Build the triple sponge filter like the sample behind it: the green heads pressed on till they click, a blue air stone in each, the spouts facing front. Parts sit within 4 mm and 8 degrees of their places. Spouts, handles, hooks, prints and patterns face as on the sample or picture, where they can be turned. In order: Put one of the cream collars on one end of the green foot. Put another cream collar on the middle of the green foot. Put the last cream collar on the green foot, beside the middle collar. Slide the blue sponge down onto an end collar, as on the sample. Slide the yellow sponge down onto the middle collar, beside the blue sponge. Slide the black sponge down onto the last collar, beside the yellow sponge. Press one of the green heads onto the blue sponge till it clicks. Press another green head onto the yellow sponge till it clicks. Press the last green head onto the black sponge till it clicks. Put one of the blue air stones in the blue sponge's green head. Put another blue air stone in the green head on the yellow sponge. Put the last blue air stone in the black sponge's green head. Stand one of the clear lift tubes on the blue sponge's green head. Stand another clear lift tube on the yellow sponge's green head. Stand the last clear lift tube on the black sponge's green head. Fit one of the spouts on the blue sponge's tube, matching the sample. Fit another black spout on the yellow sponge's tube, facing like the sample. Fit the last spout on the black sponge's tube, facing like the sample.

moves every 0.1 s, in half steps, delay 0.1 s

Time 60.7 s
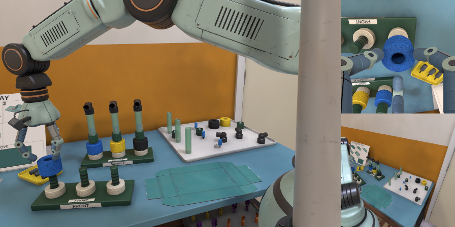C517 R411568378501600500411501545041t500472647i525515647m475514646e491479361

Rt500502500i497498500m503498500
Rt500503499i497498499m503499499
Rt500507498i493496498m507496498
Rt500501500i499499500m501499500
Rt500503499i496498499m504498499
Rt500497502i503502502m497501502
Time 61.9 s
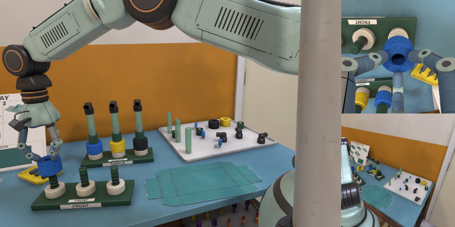C517 R411570378501600500411501545034t500475646i522513647m478512646e491479361

R500532500
R500538500
R500538500m499501501
R500538500
R500536500
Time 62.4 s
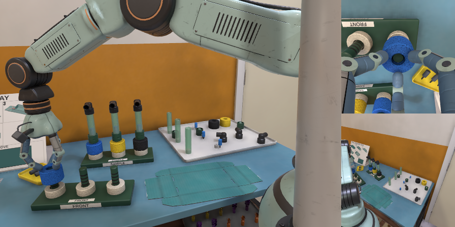C517 R411578378501600500411501545034t500475646i522513647m478512646e490483362

R500530500
R500522500i501500500
R500514500
hold
Rm499502501
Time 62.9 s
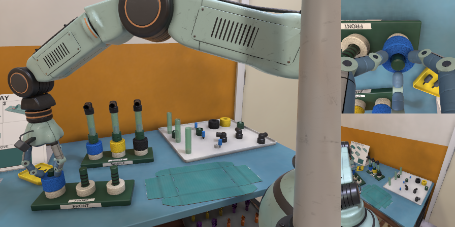C517 R411582378500600500411501545034t500475646i522512646m478512647e489485362

hold
R500504500t500493500i506504500m494505500
R500490500t500480500i518510500m482511500
R502476499t500477500i520511500m480512500
R510466499500498500500t500488500i511506500m488507500
R522466501t500499500i502501500m498501500
R547470507502496499500t500504500i498499500m502498500
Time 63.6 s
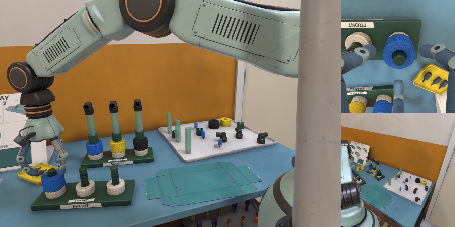C517 R412577378501600500411501545075t500454647i539522647m461523647e491479362

R572472513502494499500i498499500
R591476517502494499500
R601480522501494497500m501499500
R603484528501494497500
R602486530501492497500
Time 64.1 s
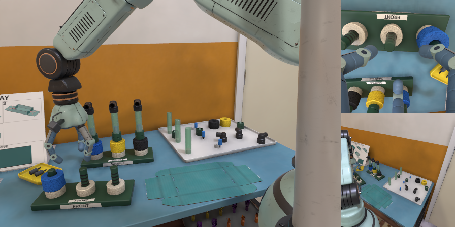C517 R434570383501600502408500540069t500458647i537521647m463521647e506458364

R600488533501492497500
R600490537501494497500
R599492540501494497500
R597492542501494497500
R596494545503494497500
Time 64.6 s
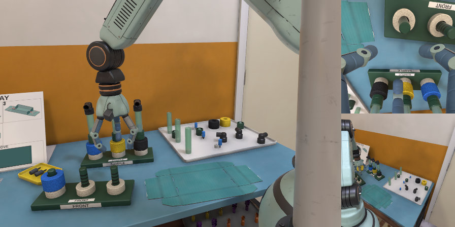C517 R461567393501600503406500534069t500458647i537521647m463521647e522445368

R596494549503494497500
R594496552502492499500
R593496554502492499500
R587496556503494497500
R586498559503494497500
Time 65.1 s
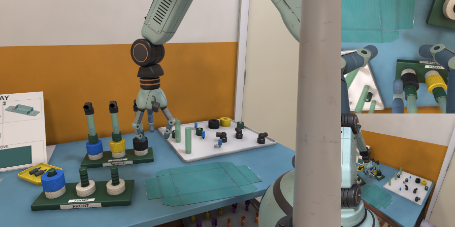C517 R487566408501600505404500528069t500458647i537521647m463521647e535438372

R585498561503494497500
R586498565504494499500
R583500568502492499500
R581502569501492497500
R578502570503494497500
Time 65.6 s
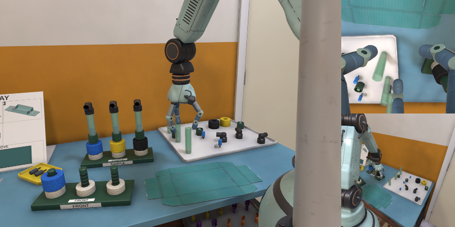C517 R509566425501600506402500521069t500458647i537521647m463521647e545437379

R574502574504494499500
R576502577504494499500
R574504578504494499500
R570506579504494499500
R564506581504494499500
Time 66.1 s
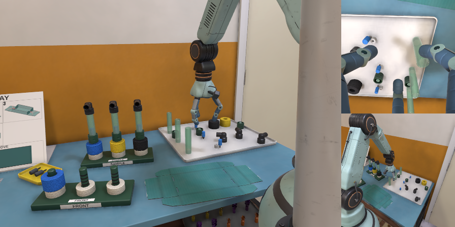C517 R530567446501600508401500515068t500458647i537521647m463521647e553440388

R563506584504494499500
R564506586504492499500
R561508589504492499500
R556510588504494499500
R555512591504494499500
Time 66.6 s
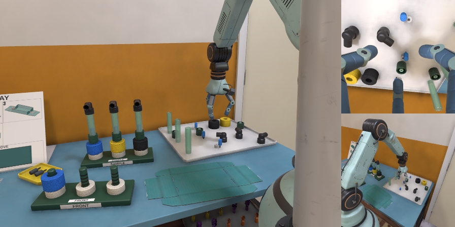C517 R546569470501599511400500508068t500458647i537521647m463521647e559449401

R553512592502494499500
R549514593502494499500
R546518596504494499500
R542520596504494499500
R539522594504494499500
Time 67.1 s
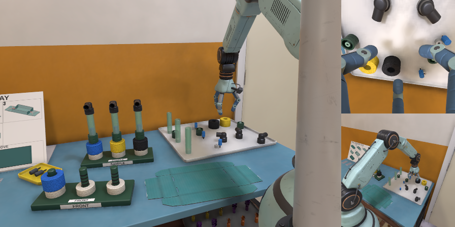C517 R559573496500599512400500502068t500458647i537521647m463521647e566465417

R536526598504492501500
R531532595504492501500
R524540587504494501500
R516544571504496501500
R509542544504496499500
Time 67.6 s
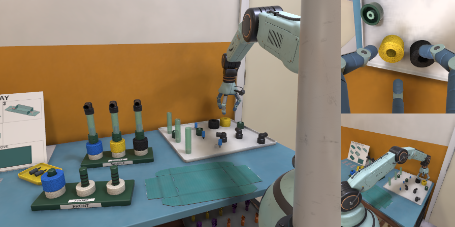C517 R568581520499599514400500496068t500458647i537521647m463521647e571495430

R503536520
R498518507
R499506503
R500500500
hold
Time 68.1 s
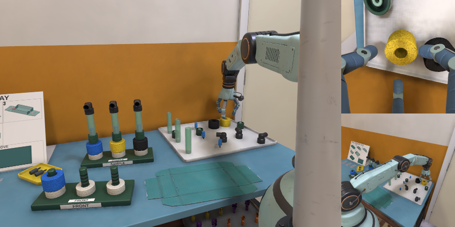C517 R568587525499599515400500494068t500458647i537521647m463521647e571502431

hold
R497510499
R496522499
R497534499
R497538499
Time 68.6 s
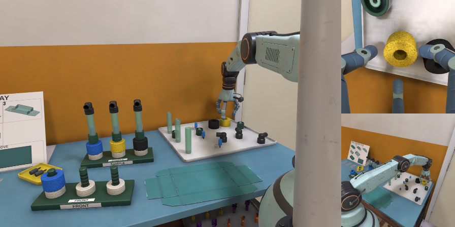C517 R568590524499599515400500494068t500458647i537521647m463521647e571505431

R498534501
R500524500
R500512500
hold
hold
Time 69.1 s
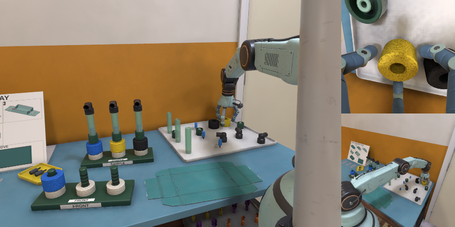C517 R568597524499599515400500494068t500458647i537521647m463521647e571508432

hold
Rt500505500i496498500m505497500
hold
Rt500505500i496498500m505497500
Rt500505500i496498500m505497500
Rt500505500i496498500m505497500
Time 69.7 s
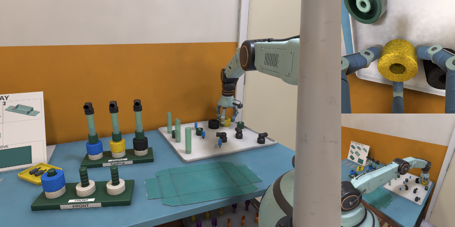C517 R568597524499599515400500494057t500464647i533519647m469518647e571508432

Rt500505500i495497500m505497500
Rt500501500i499499500m502499500
Rt500503499i495497499m505497498
hold
hold
R500486500
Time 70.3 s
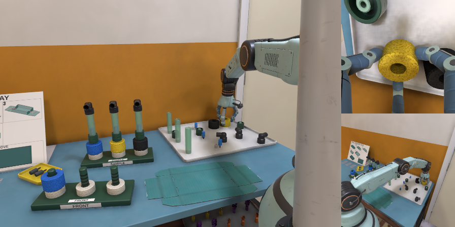C517 R568597524499599515400500494053t500466647i531518647m471516647e571508432

R499470498
R496448489500502500500
R491434475500504500500
R484426453500506500500
R474430431498508501500
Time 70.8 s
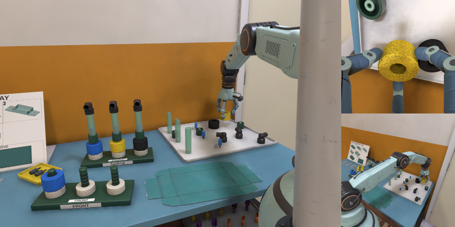C517 R566583519500599516400500497052t500466647i531518647m472516646e569489428

R465438419498508501500
R461448414498506501500
R456454410497506499500
R454460410497508499500
R449466408498508501500
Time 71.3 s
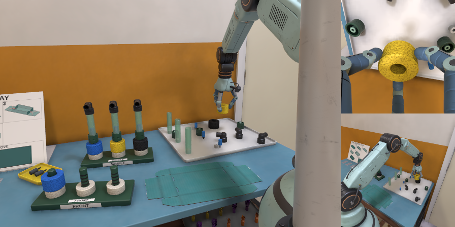C517 R555569495501599515400500504052t500466647i530517647m472516646e563460413

R449470408498508501500
R445472409498508501500
R442476412497506499500
R440478413497506499500
R438480414498508501500t500503499i497498499m502498500
